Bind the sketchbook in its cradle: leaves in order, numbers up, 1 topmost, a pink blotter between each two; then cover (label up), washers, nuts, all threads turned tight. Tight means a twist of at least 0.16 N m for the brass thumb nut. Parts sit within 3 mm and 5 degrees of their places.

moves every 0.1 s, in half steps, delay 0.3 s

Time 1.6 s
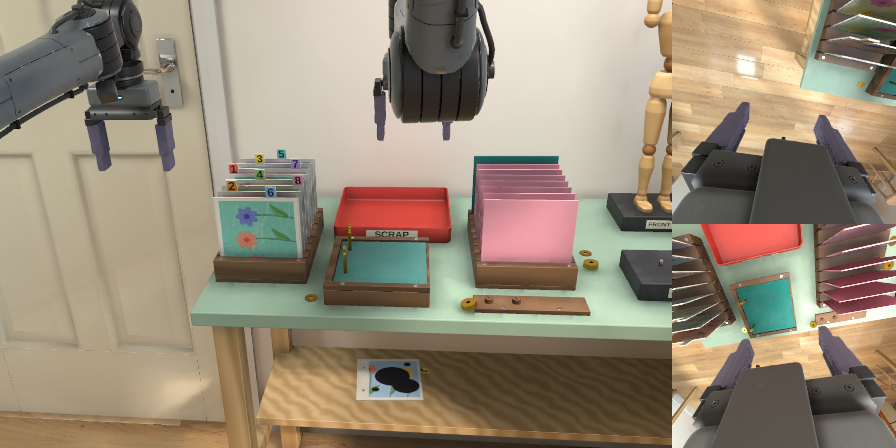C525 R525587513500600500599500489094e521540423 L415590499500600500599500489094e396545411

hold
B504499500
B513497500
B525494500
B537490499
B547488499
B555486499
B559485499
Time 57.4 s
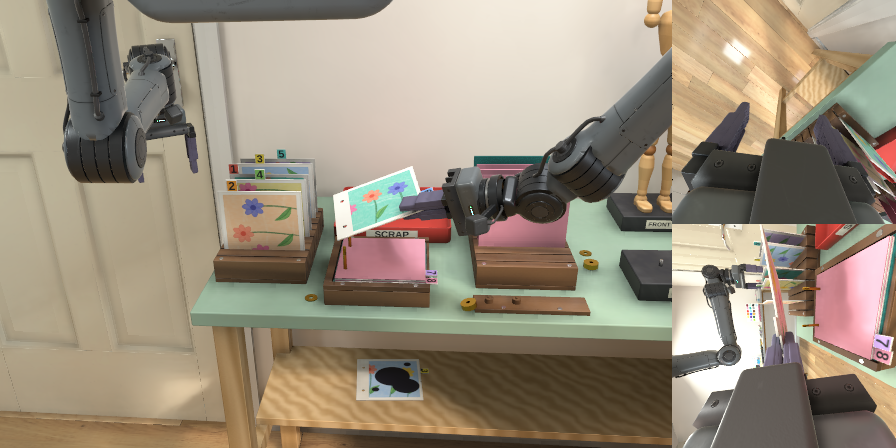C525 R520613498413524543530595508006e617527449 L409617561500600500592500539094e415572472

R500522502
R502516502500500500500
hold
hold
R500500500
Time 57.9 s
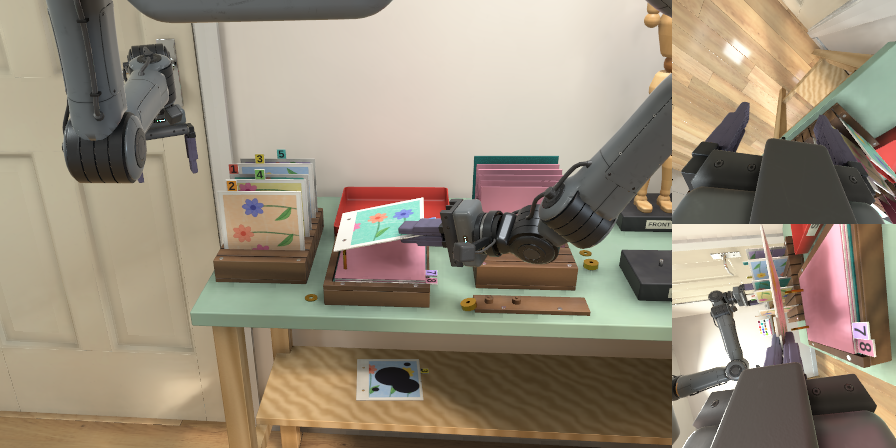C525 R520622498416520551521598498006e610537445 L409617561500600500592500539094e415572472

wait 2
R498504500500502500500
R498510500
R500514500
R500518500
R500526500
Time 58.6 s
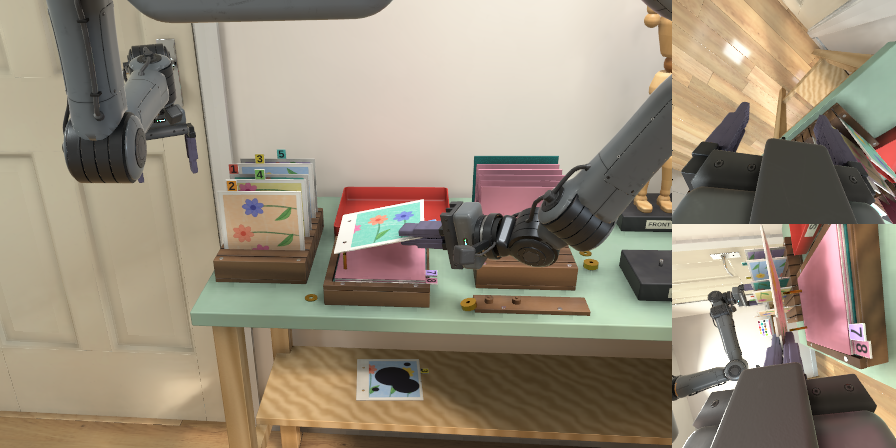C525 R519622498417519552521598498006e609538445 L409617561500600500592500539094e415572472

R500534500
R500536500
R500534500
R500520500
hold
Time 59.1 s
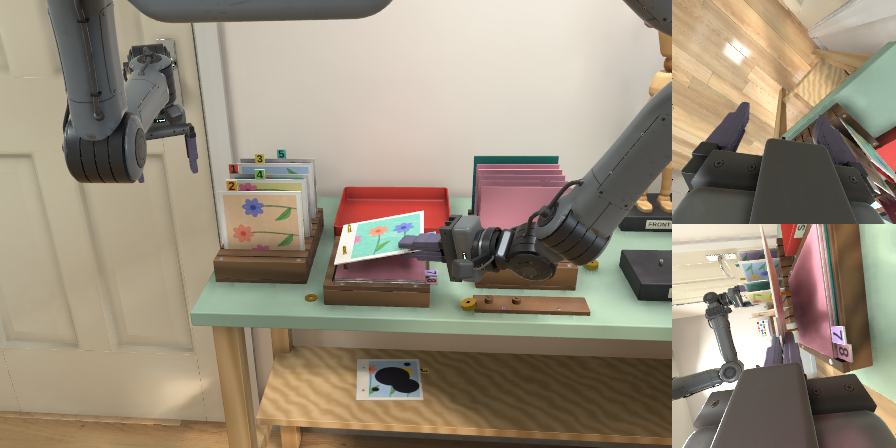C525 R519629498417519552521598498006e606543444 L409617561500600500592500539094e415572472

hold
R500500500500500500510
hold
hold
hold
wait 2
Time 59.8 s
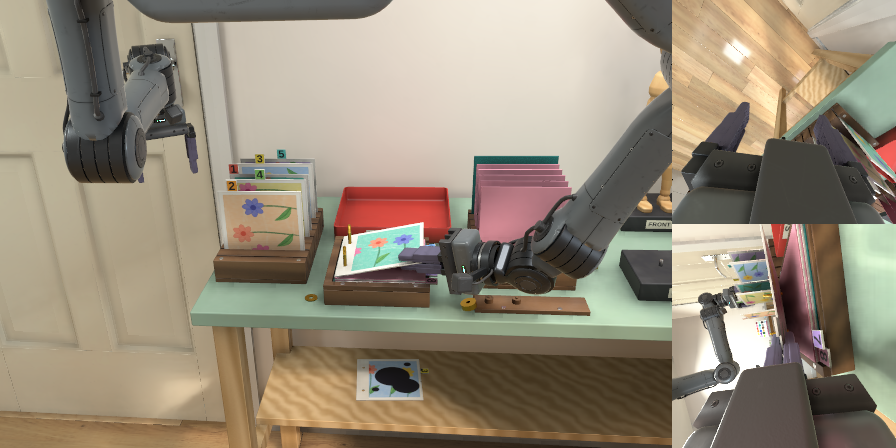C525 R519633498417519552521598498006e603546445 L409617561500600500592500539094e415572472

hold
R507500495
R519500490
R536500479
R549498470502498500500
R559490472505494493500
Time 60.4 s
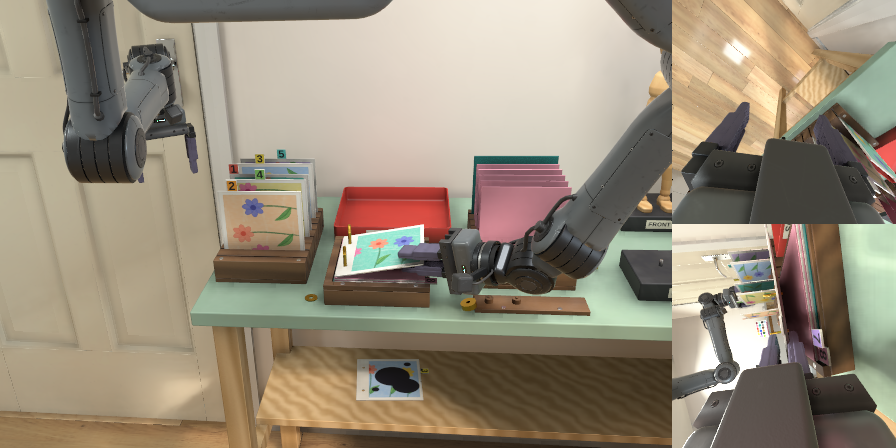C525 R520633497417519552521598498016e603545444 L409617561500600500592500539094e415572472

R562478482510488487500e540452513
R564460496517476478500
R564446510525466471500
R563440516528462466500
R563436516528460462500
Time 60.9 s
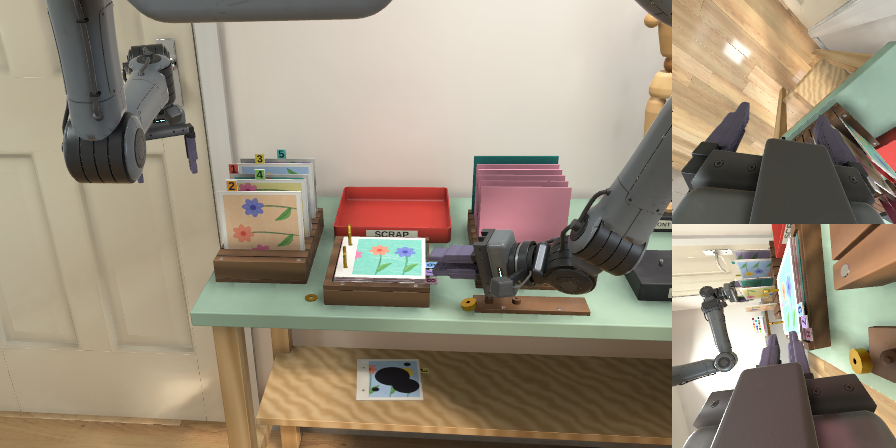C525 R533631491415522549526596503016e610538443 L409617561500600500592500539094e415572472

R563436518528460462500
R565438522530460464500
R563440524530458464500
R566440526530458462500
R568440530530458462500
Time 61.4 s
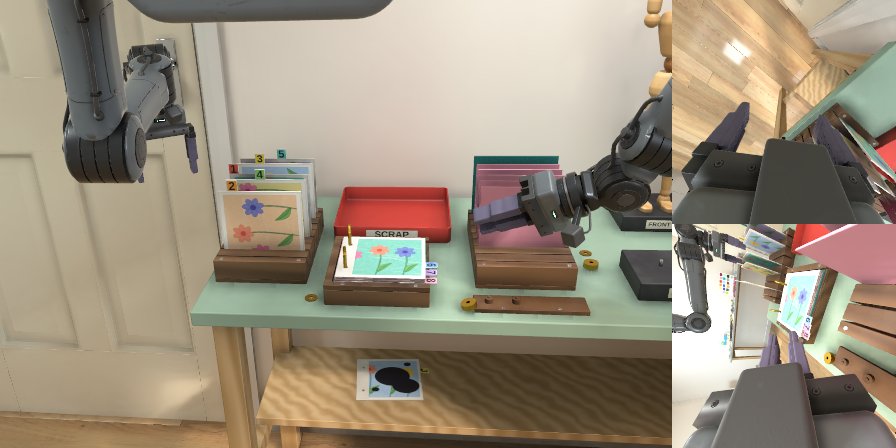C525 R551615495413541526548579538016e623510450 L409617561500600500592500539094e415572472

R568444532528458462500
R566458532528458462500
R566476532528458462500
R567508536528458462500
R565534538528458462500
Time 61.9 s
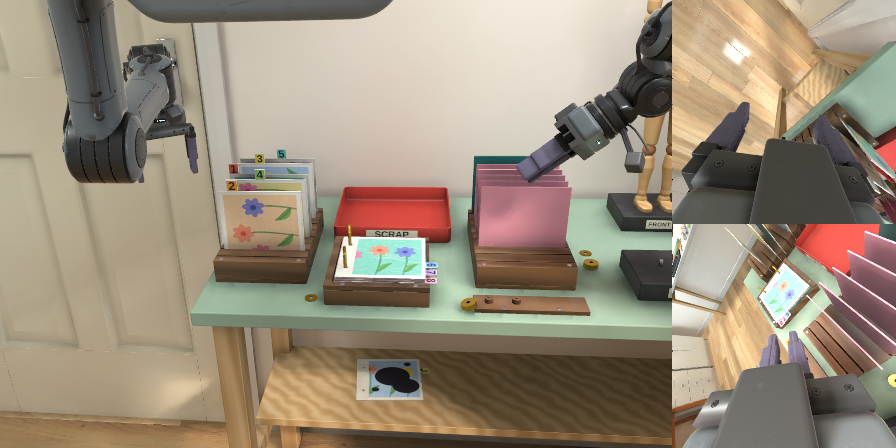C525 R569598502425566509548544576016e626492446 L409617561500600500592500539094e415572472

R555550535524460467500
R544558531521466471500
R521560522514478480500
R499558512507488489500
R487554506503496496500
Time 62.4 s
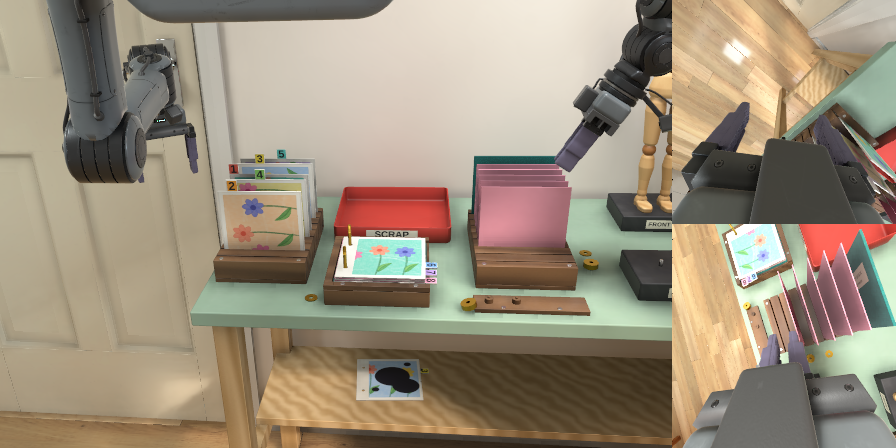C525 R587602512450586504522509597016e626494450 L409617561500600500592500539094e415572472

R480548502502500498500
R484534500
R490520501
hold
R498502500
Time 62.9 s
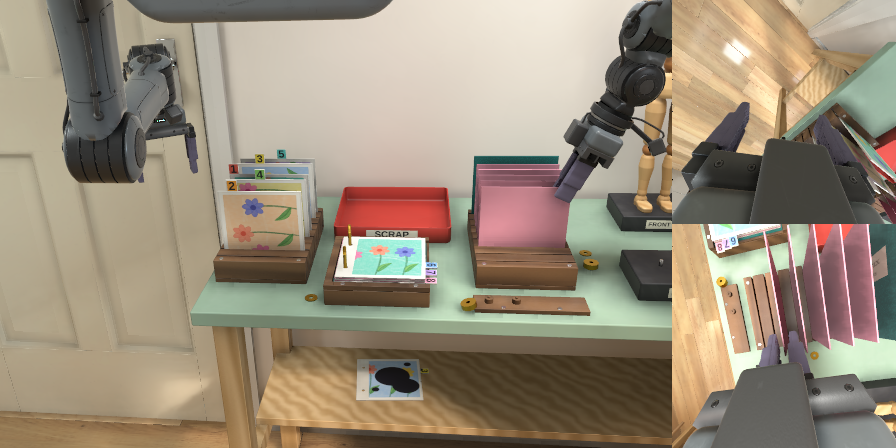C525 R587617515458591505511500599016e625503456 L409617561500600500592500539094e415572472

hold
hold
R500500500500500500484
hold
hold
hold
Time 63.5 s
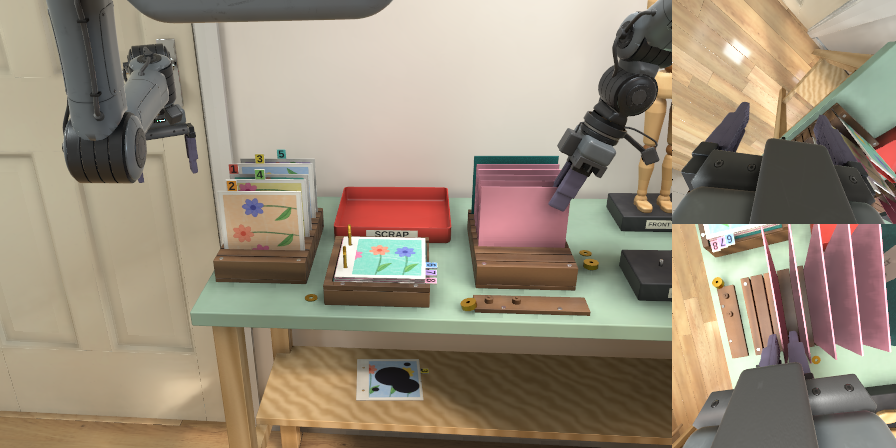C525 R586619515458591505512500599016e625505457 L409617561500600500592500539094e415572472

hold
hold
R500494502
R500486502
R500470500
R500452500
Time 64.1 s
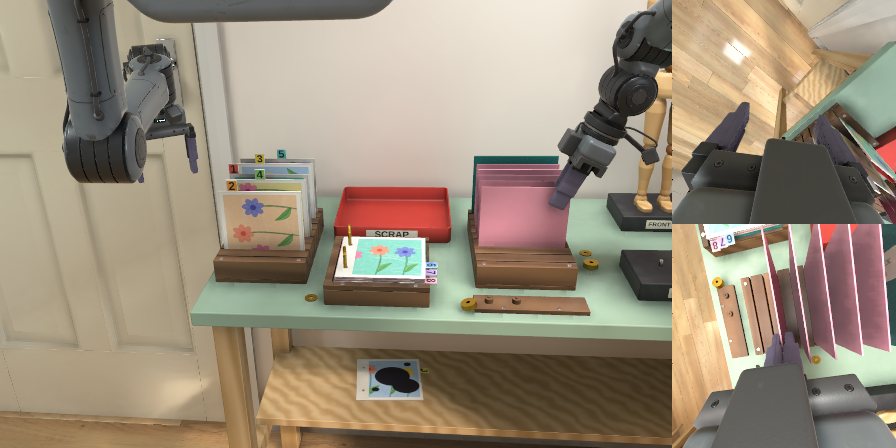C525 R586619515459591505512500599005e625505457 L409617561500600500592500539094e415572472

R494444497497504504500
R481446492493510509500
R464460488486518518500
R445478483479530529500
R431492478474536535500
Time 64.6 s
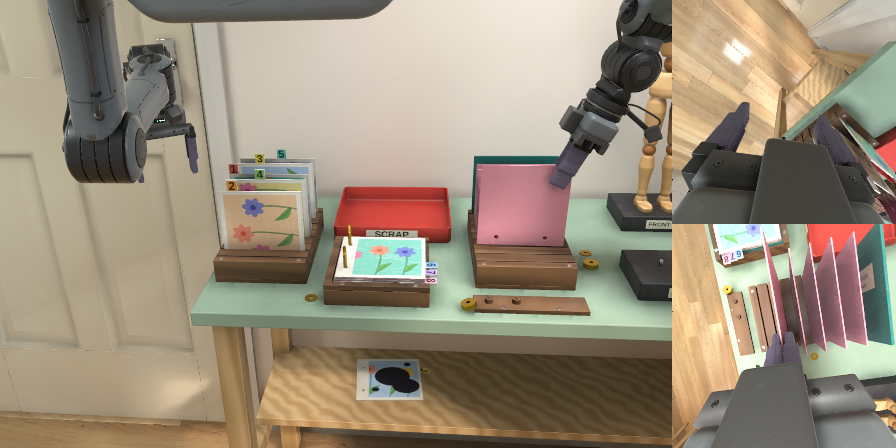C525 R585608515457590505514502599005e626500454 L409617561500600500592500539094e415572472

R424500475470540538500
R420506476470542538500
R421510478470542538500
R423514477470542538500
R425514479470542538500
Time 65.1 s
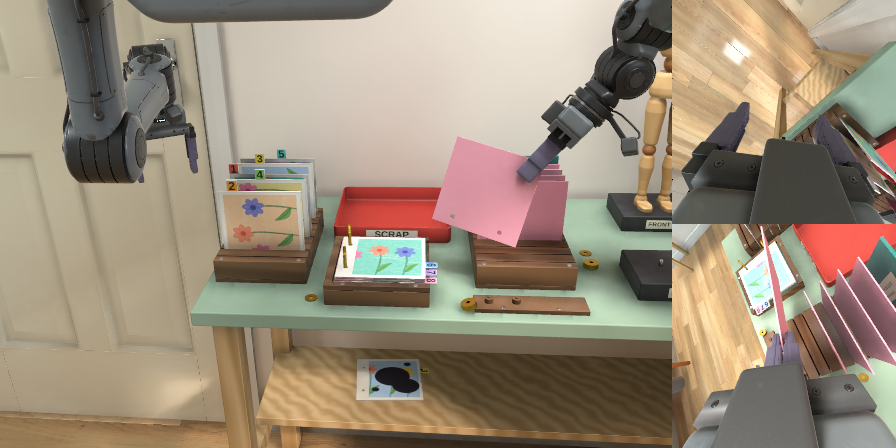C525 R568604510434575503539531587005e626499453 L409617561500600500592500539094e415572472

R425516479470542538500
R425516481470542538500e490540501
R425518481470542538500
R430518485472542538500
R431520482470542538500
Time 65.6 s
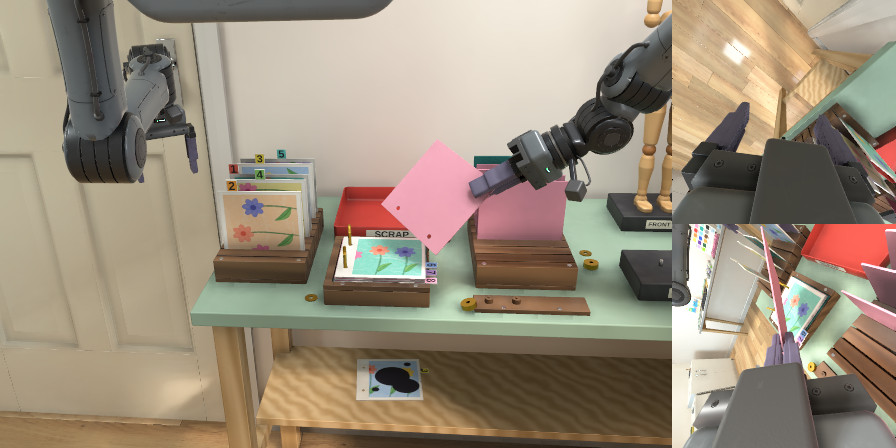C525 R547608504415550516550568554005e624507452 L409617561500600500592500539094e415572472

R434522484470542538500
R438524488472538536500
R446526489476534531500
R463528491483526522500
R479530495492516513500
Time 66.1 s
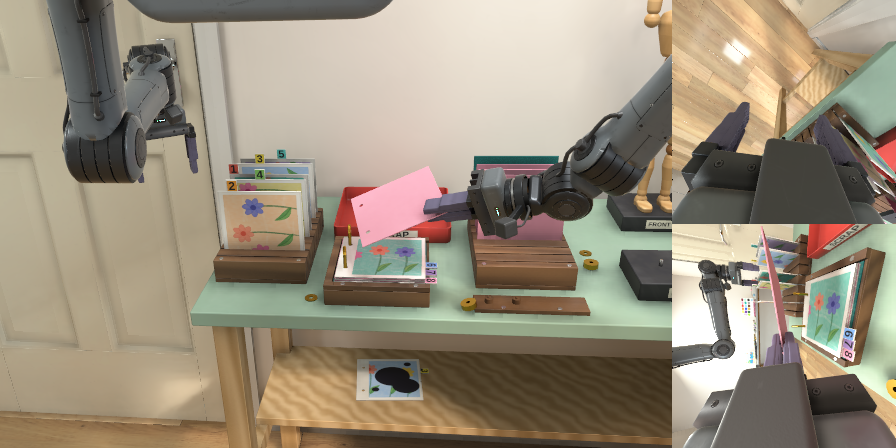C525 R528614499412525540533593514005e619523449 L409617561500600500592500539094e415572472

R492526499497506504500
R498520502498502500500
R500514502
hold
R500502498
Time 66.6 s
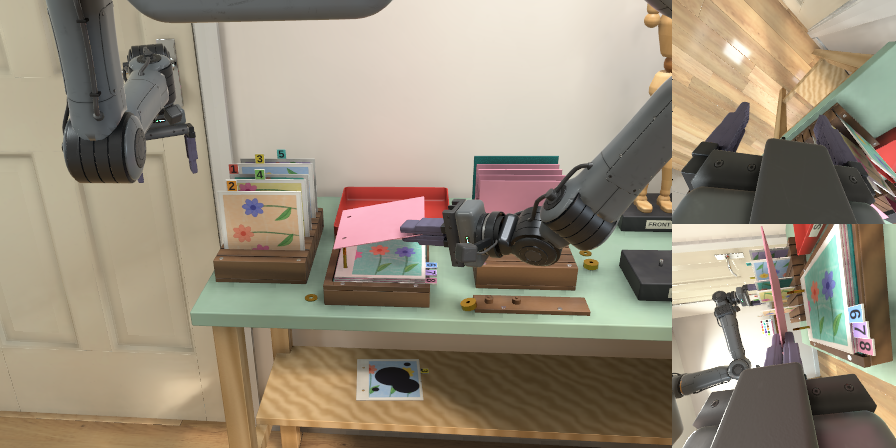C525 R520621498416518552520598498005e610537443 L409617561500600500592500539094e415572472

hold
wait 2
R500504502
R500510502
R500514500
R498518500
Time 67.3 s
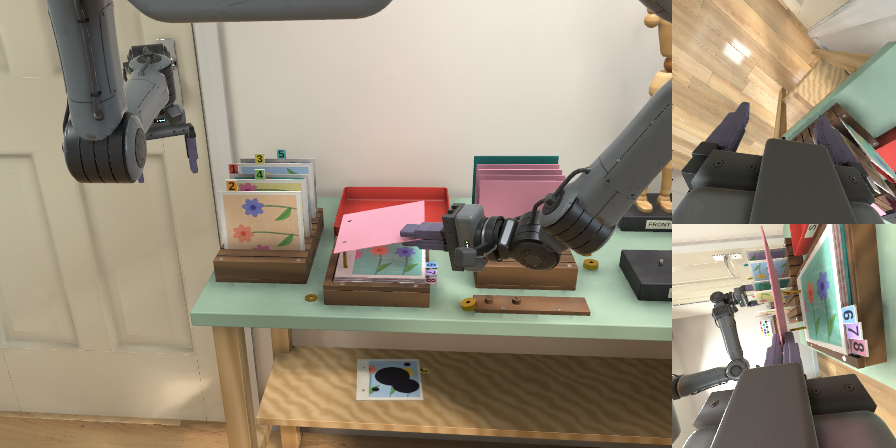C525 R520622497416518552520598498005e609538443 L409617561500600500592500539094e415572472

R500526500
R500532500
R500534500
R500532500
R500520500
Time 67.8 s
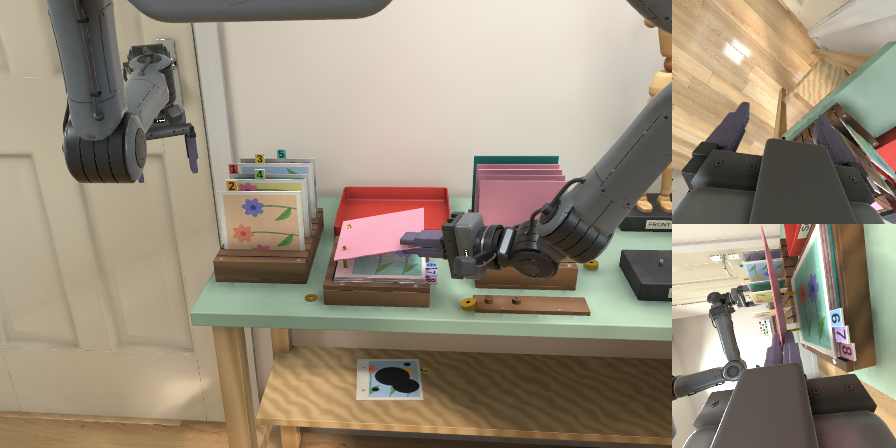C525 R520627498416518552520598498005e606542443 L409617561500600500592500539094e415572472

hold
hold
hold
hold
R500500500500500500511
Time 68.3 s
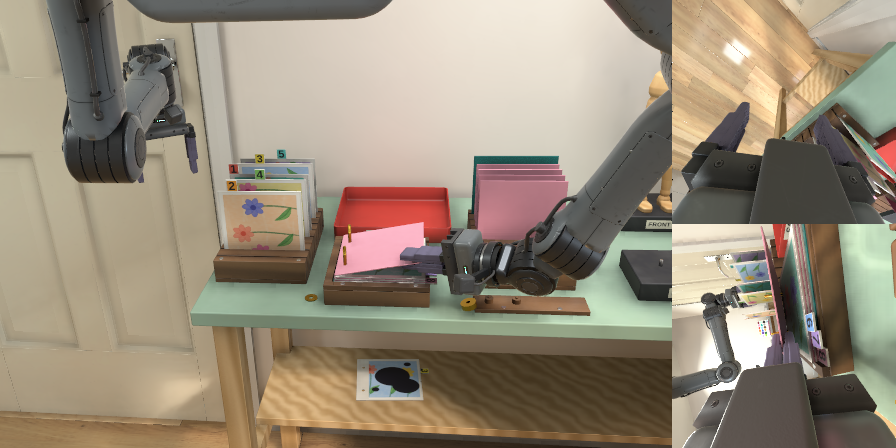C525 R520633498416518552520598498005e603546444 L409617561500600500592500539094e415572472

hold
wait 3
R507500495
R517500490
R534500480
R545496472500498500500
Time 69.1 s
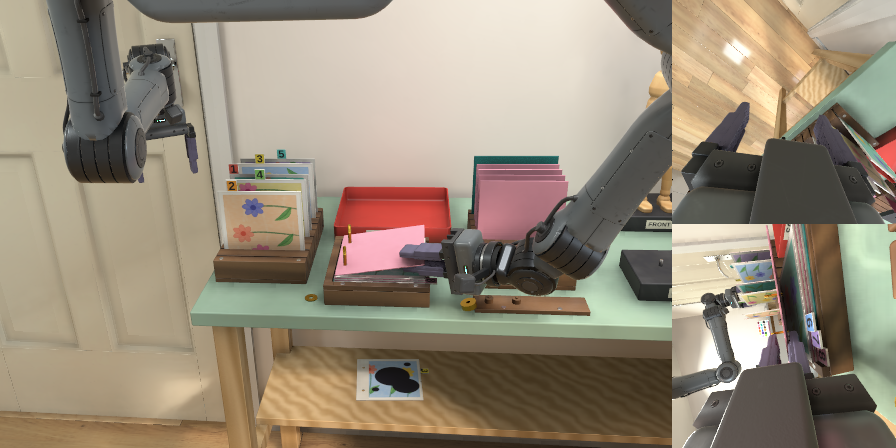C525 R520633498416518552520598498016e603546444 L409617561500600500592500539094e415572472

R545488476503494496500e525472503
R537474489507490491500
R518452512514480484500
R498432529519472477500
R487420542523466475500
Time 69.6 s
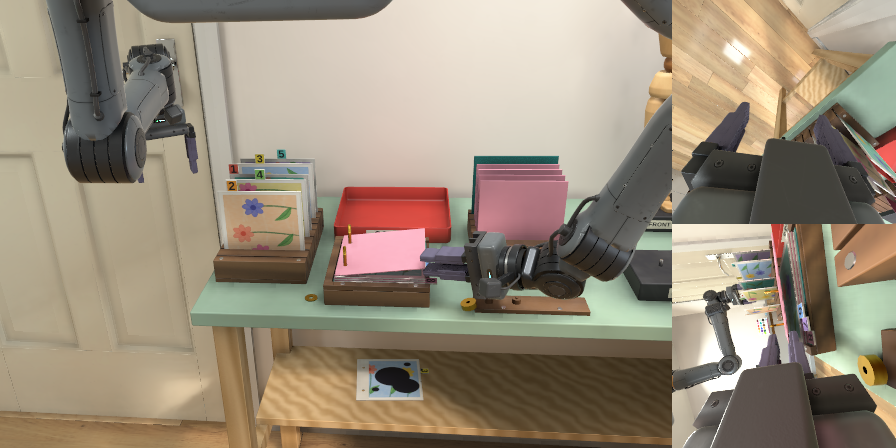C525 R529632492416519550521598499016e607541442 L409617561500600500592500539094e415572472

R479420545525464471500
R470432550526462469500
R461448557526462469500
R450466569526462469500
R445480573526462469500
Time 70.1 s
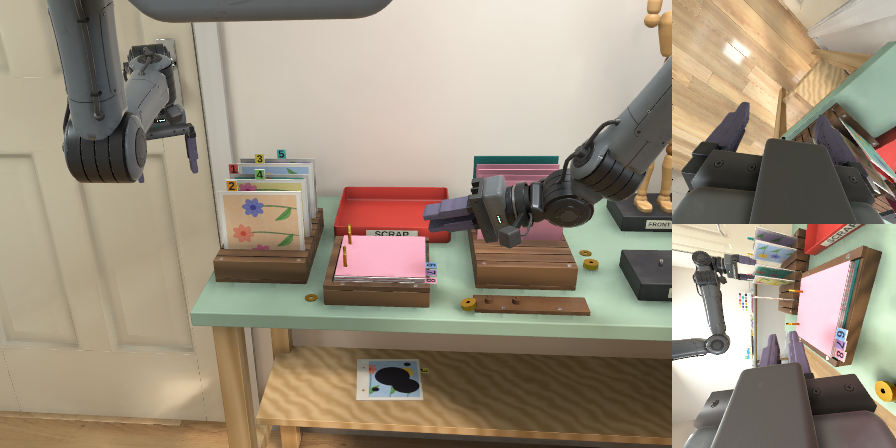C525 R529614500410530532539589524016e619523452 L409617562500600500592500539094e415572472

R441488576526464467500
R441490576528464466500e469520593
R441490578528464466500
R441492580526464467500
R441494578526466467500
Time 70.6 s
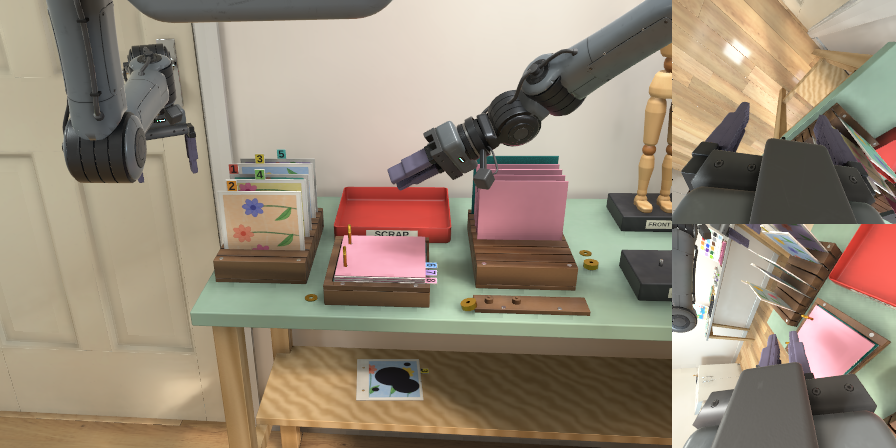C525 R515606518415552511548564560016e617523468 L409617561500600500592500539094e415572472

R441496580526466467500
R441498580526466467500
R440498582526466467500e407480612
R443500578526468467500
R446504571523470471500
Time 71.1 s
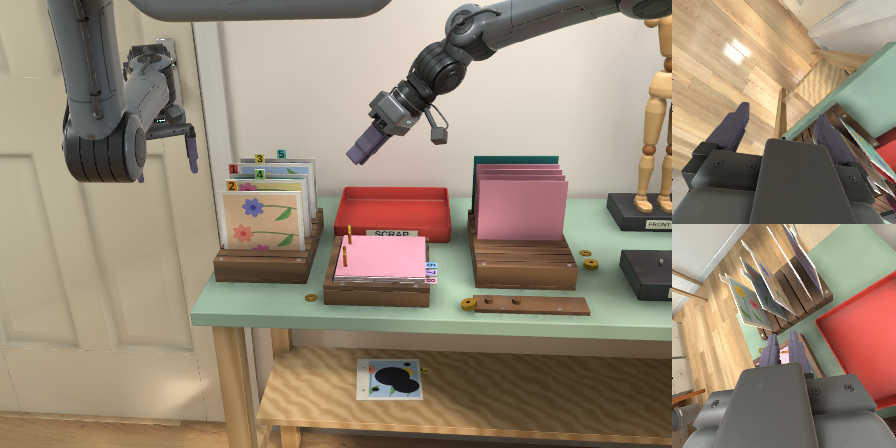C525 R499604540434575502537531588016e602526497 L409617561500600500592500539094e415572472

R454516554517478478500
R462528537512486486500
R470542518505492493500
R474550505502498498500
R476550503
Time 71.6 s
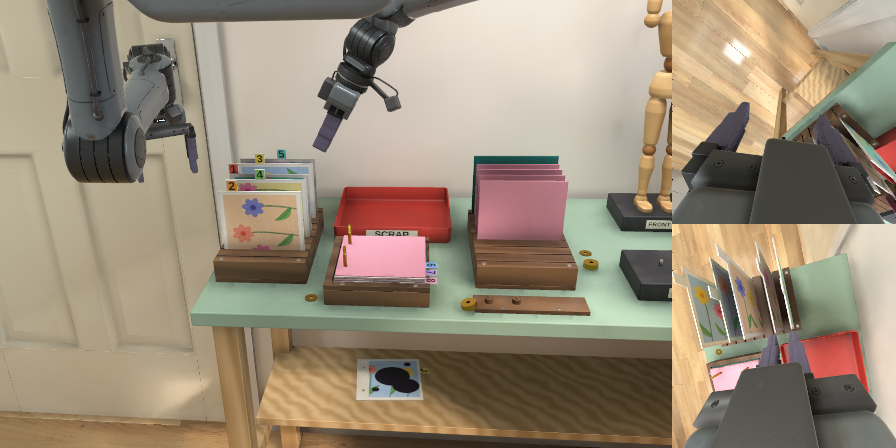C525 R484605560456590504514503599016e577521522 L409617562500600500592500539094e415572472

R480544500
R486532502
R492520501
R496508500
hold
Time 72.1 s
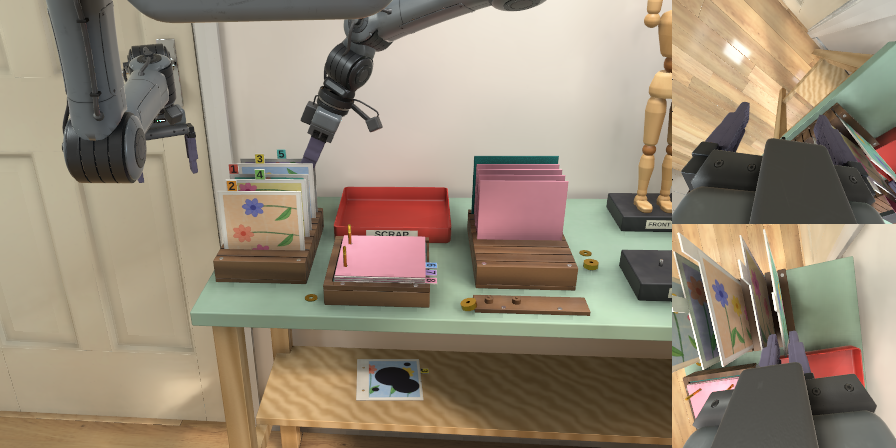C525 R477617563458591505511500599016e565527524 L409617561500600500592500539094e415572472

hold
R500500500500500500484
hold
hold
hold
hold
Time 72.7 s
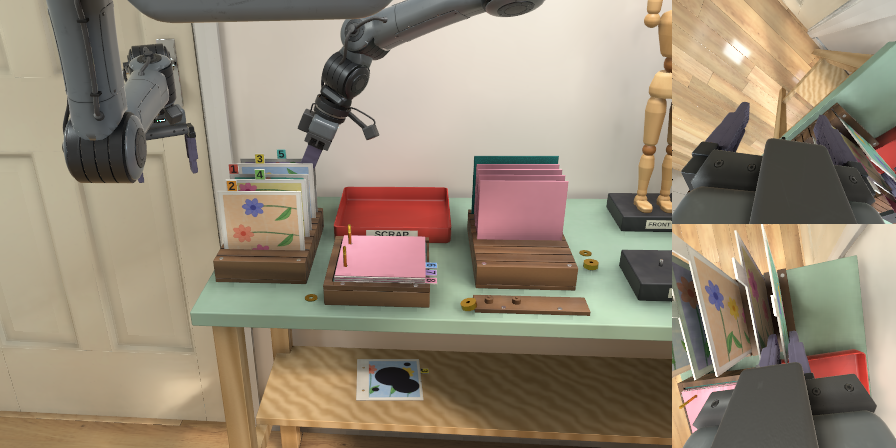C525 R476620563458591505511500599016e563528523 L409617561500600500592500539094e415572472

hold
R500498500
R500490500
R500478500
R502458502e511474511
R504440500
R522434497498502500500
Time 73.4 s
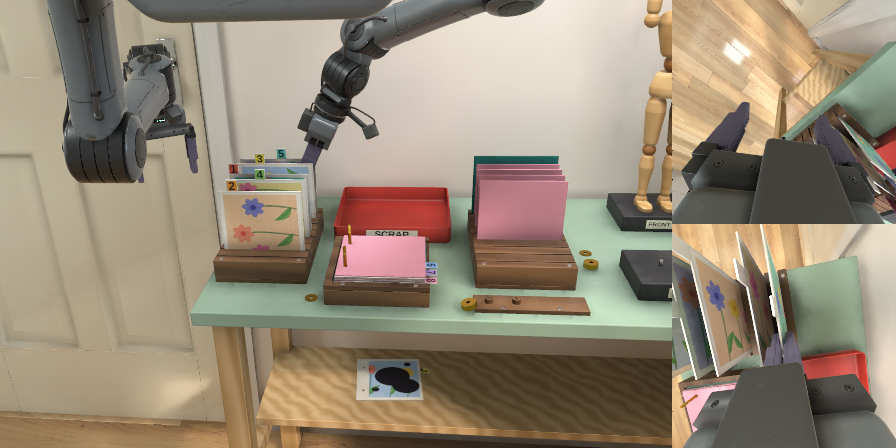C525 R476619563458591505511500599006e564528523 L409617561500600500592500539094e415572472

R541436493
R571442489496506500500
R593450484494510503500
R606458479491514507500
R609466472487520510500e601478437
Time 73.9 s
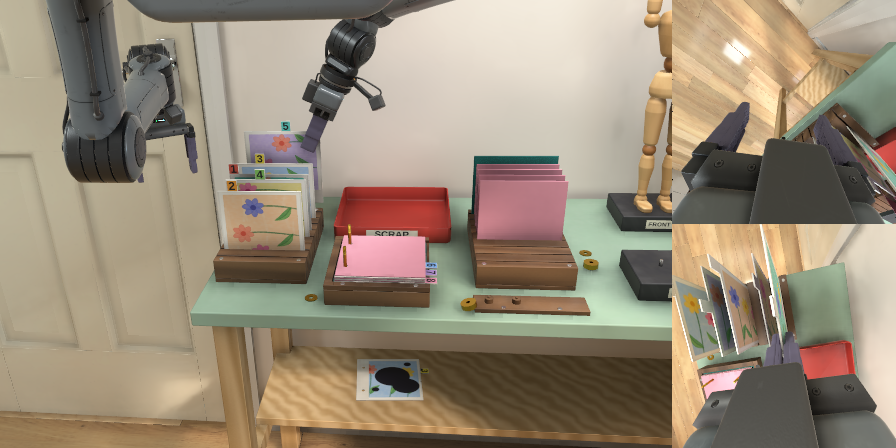C525 R481604562458591505512500599006e572520524 L409617561500600500592500539094e415572472

R602478463484528514500e597486423
R591486456480534519500e592490412
R574500444477536527500
R552506435476538533500
R535514425474540535500
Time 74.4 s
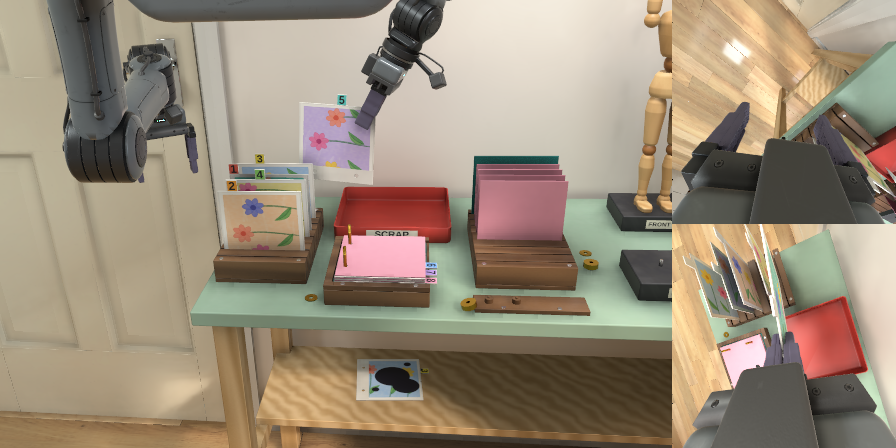C525 R508593556453588504529511595006e598514509 L409617562500600500592500539094e415572472

R522520421475540539500
R516524419475540541500
R514524422475540541500
R507528425475540541500
R499534428475540539500
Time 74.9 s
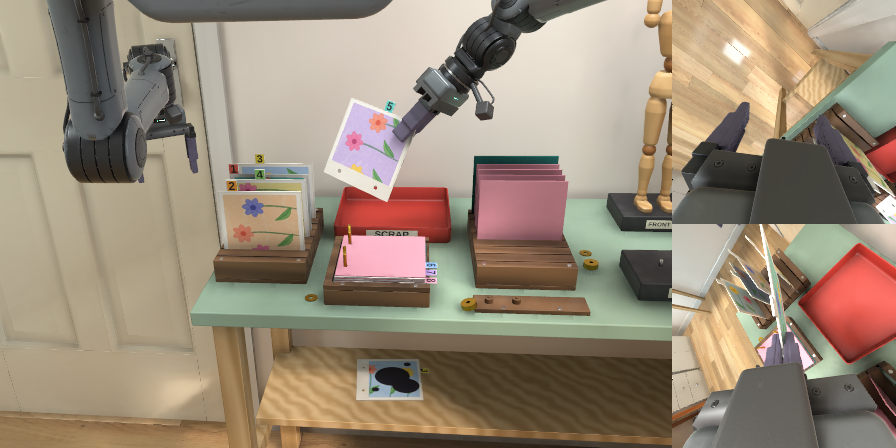C525 R522595537430571507552544573006e616516481 L409617561500600500592500539094e415572472

R491538431475542539500
R486540433475542539500
R486542433475542539500e485540464
R486544435475542539500
R489542443476538537500
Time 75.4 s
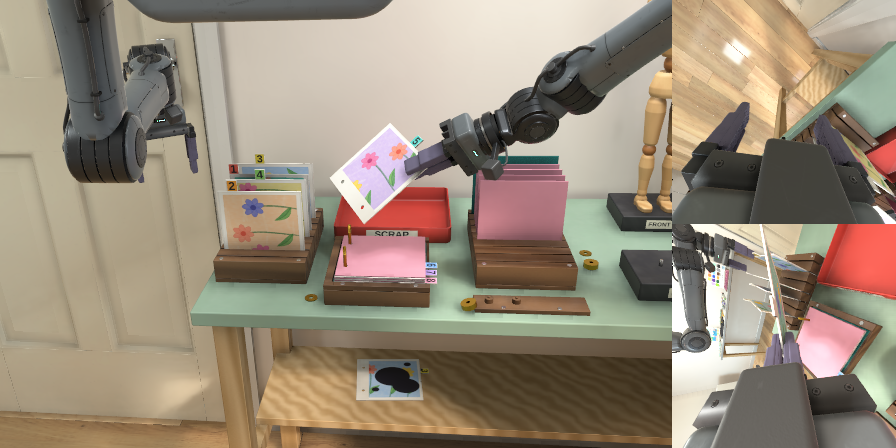C525 R523604517413544524550578537006e620518459 L409617561500600500592500539094e415572472

R490542451480532531500
R494538468488520520500
R498534484493512511500
R500526496
R500518500
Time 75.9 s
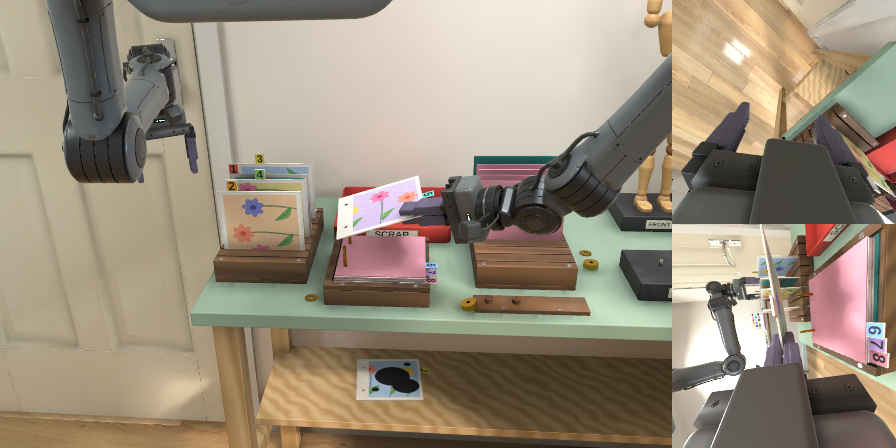C525 R520616500415522548526597502006e614532449 L409617561500600500592500539094e415572472

R500510502
R500506502
R500502500
hold
hold
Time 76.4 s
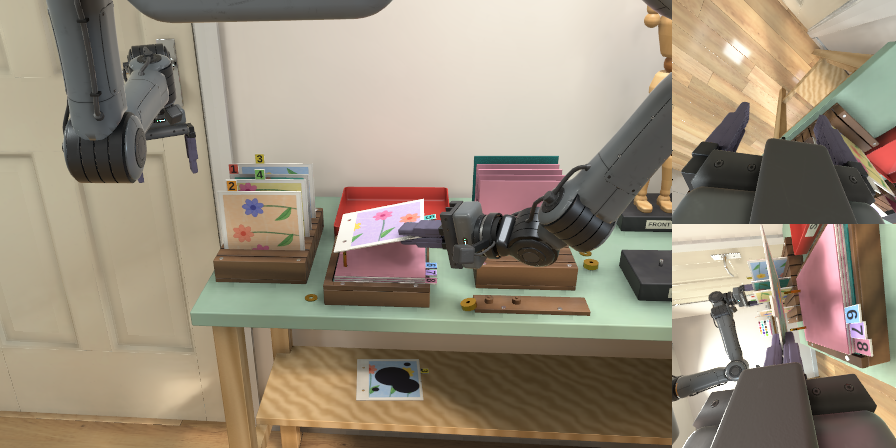C525 R519622498417519552521598498006e610538446 L409617561500600500592500539094e415572472

hold
R500504500
R500510502
R500514500
R500518500
R500524500
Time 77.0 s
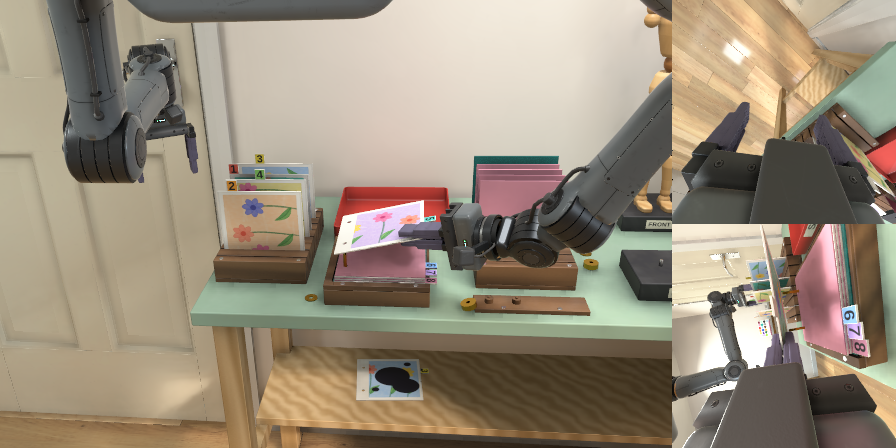C525 R519623498417519552521598498006e610538446 L409617561500600500592500539094e415572472

R500528500
R500530500
R500530500
R500518500
R500506500
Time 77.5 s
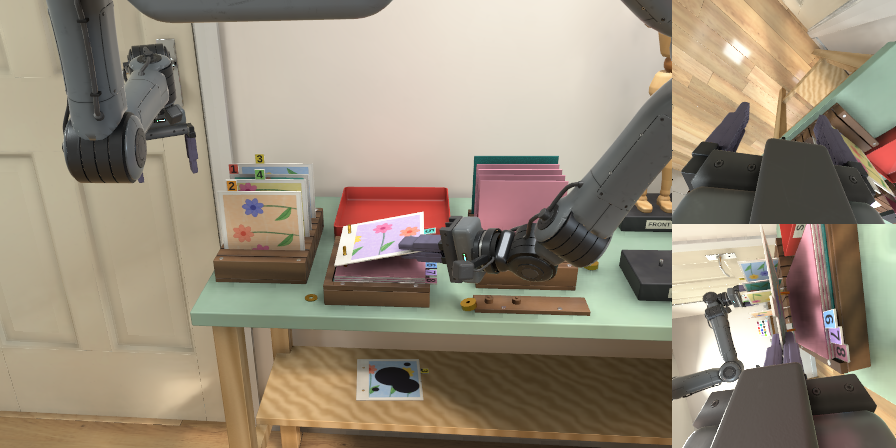C525 R519629498416519552521598498006e606542447 L409617561500600500592500539094e415572472

hold
hold
R500500500500500500510
hold
hold
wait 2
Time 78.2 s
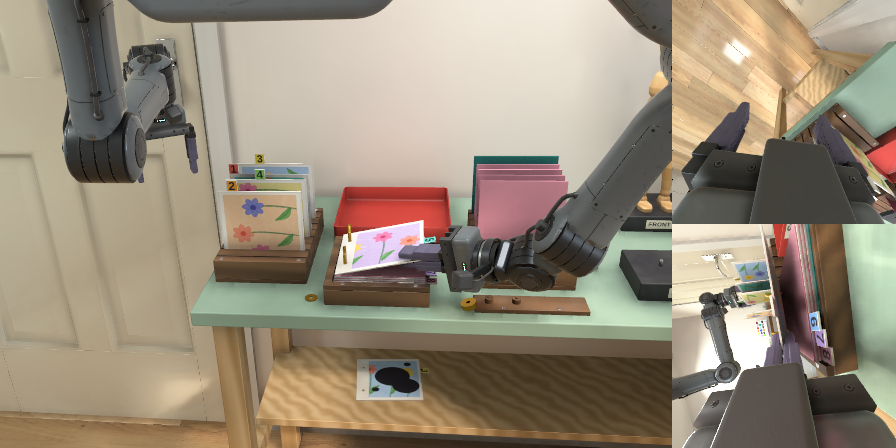C525 R519632498417519552521598498006e604545446 L409617561500600500592500539094e415572472

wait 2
R507500495
R519500488
R535500477
R551498471502500498500
R559488474505494493500
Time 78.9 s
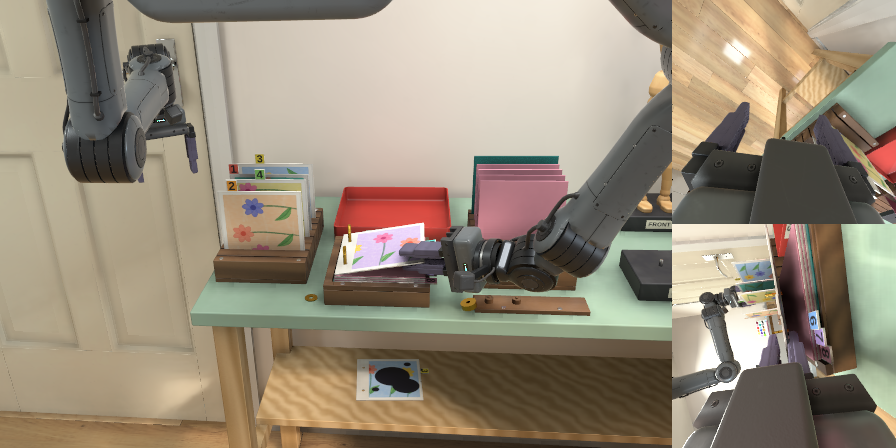C525 R520632497417519552521598498016e604545446 L409617562500600500592500539094e415572472

R563476484511486489500
R563460502517476478500
R562448514524468469500
R565440524528462464500
R566436526528460464500
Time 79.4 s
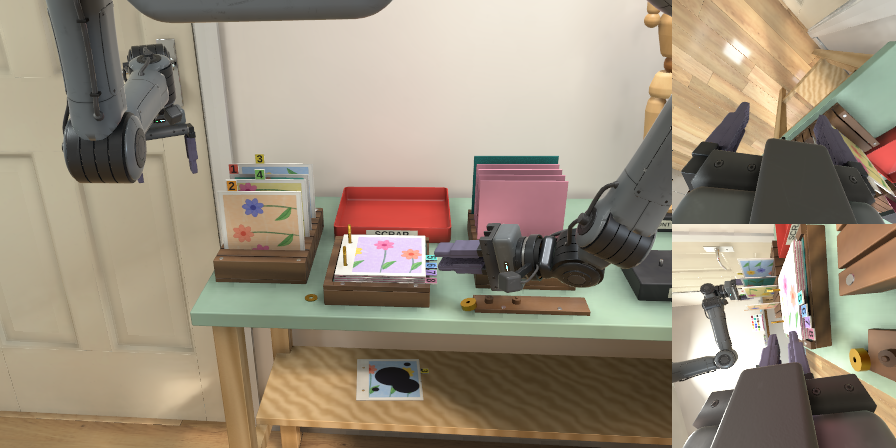C525 R535629491415523547528596505016e610537444 L409617561500600500592500539094e415572472

R564436526528460464500
R564438528530460462500
R564440530530458462500
R567444534528458462500
R567444536530458462500
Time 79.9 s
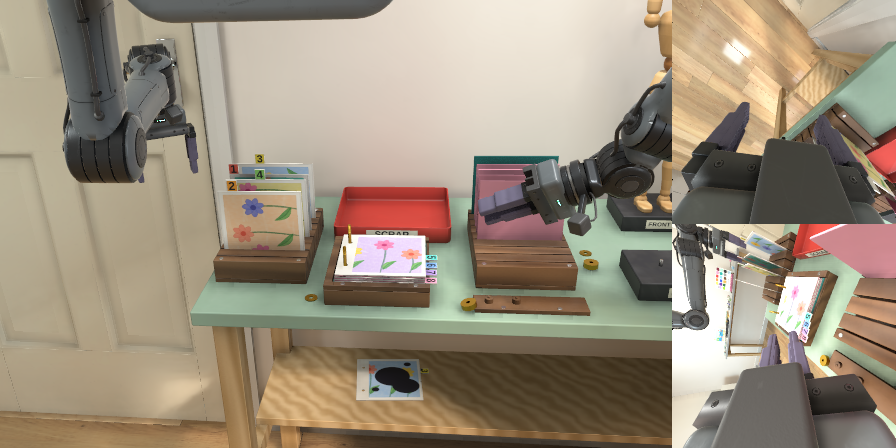C525 R553612498413543524550576542016e624510451 L409617561500600500592500539094e415572472

R567446538530458462500
R567460538528458462500
R569478540528458462500
R568508544528456462500
R566536546526456465500
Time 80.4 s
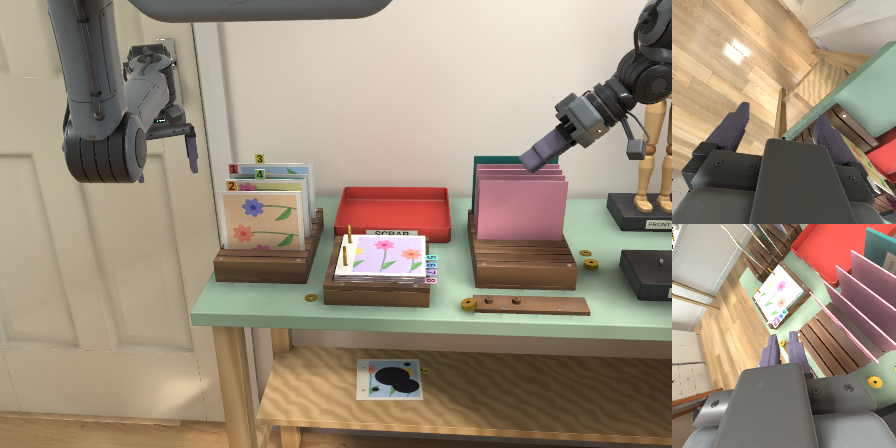C525 R572597507428569508547540579016e626493447 L409617561500600500592500539094e415572472

R556552543524462467500
R545558537521468471500
R521562526513478478500
R500560516506488487500e494524531
R485554508503494496500
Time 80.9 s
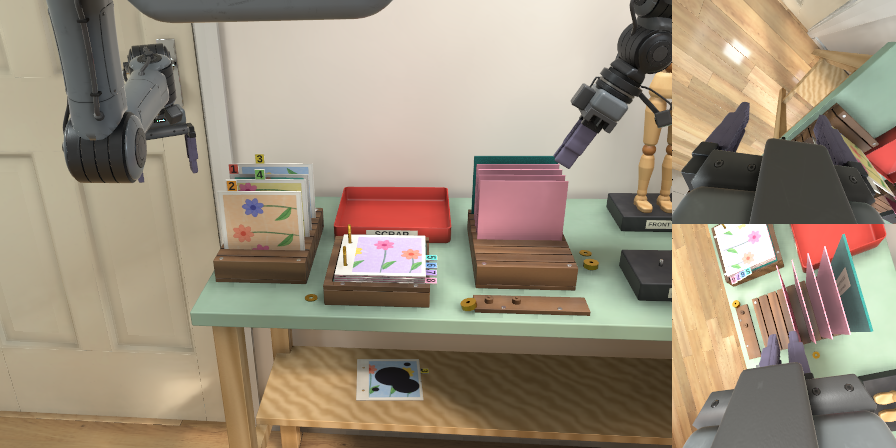C525 R589603519452587504520506598016e626497454 L409617562500600500592500539094e415572472

R482546504
R484536500
R490522499
R496508500
hold
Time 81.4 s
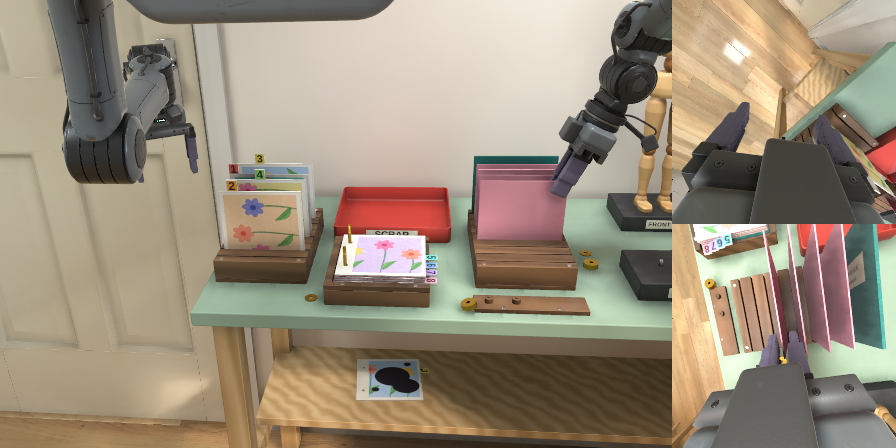C525 R588618522458591504511500599016e624505462 L409617561500600500592500539094e415572472

R500500500
hold
R500500500500500500484
hold
hold
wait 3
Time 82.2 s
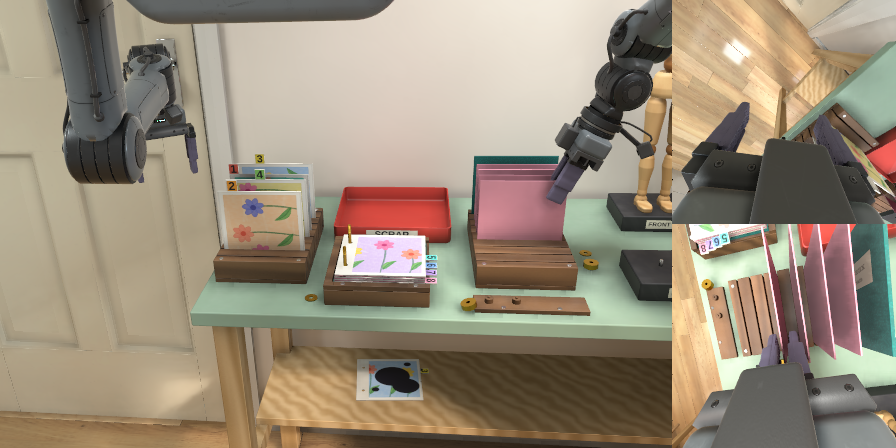C525 R587619522458591505511500599016e624507463 L409617561500600500592500539094e415572472

hold
R500492500
R500478500
R500460500
R498446498500502500500
R487442494495508507500
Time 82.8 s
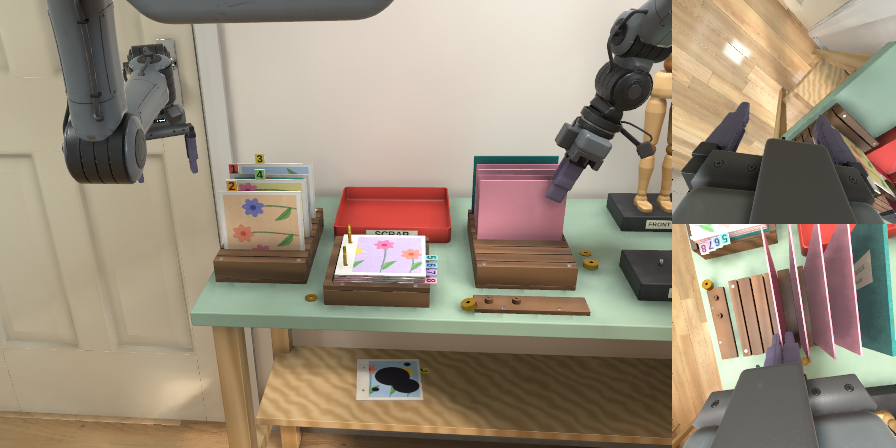C525 R587619522458591505511500599005e624506463 L409617561500600500592500539094e415572472

R472452487488514514500
R451468482483524522500
R434484474476534531500
R426498469472540538500
R423504467470542538500
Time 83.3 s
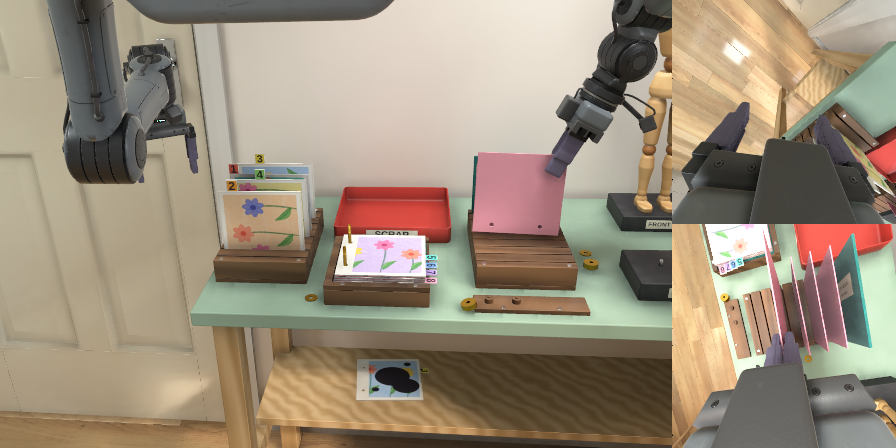C525 R584606521455589504517505598005e625500458 L409617561500600500592500539094e415572472

R424508469470542538500
R422510471470542538500
R422512471472542538500
R424514471472542538500
R424516471471542540500
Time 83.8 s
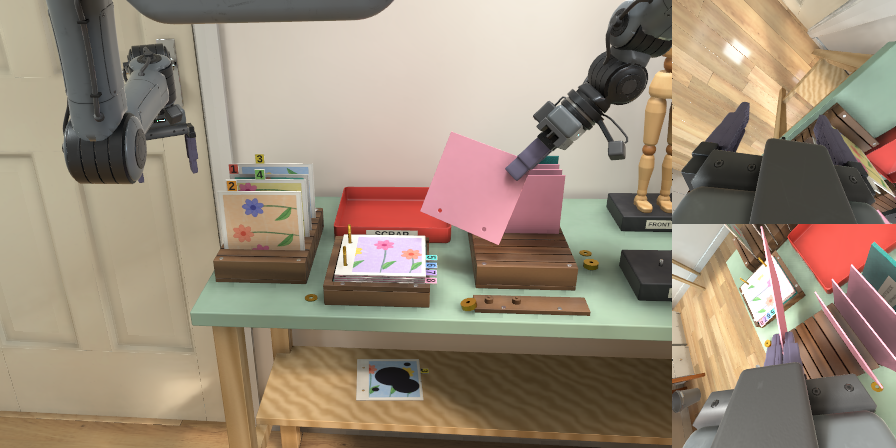C525 R564605513429570504544539581005e625502455 L409617561500600500592500539094e415572472

R426518473471540540500
R426520475470542538500
R429520477470542536500
R431522476470542538500
R433524478472540538500
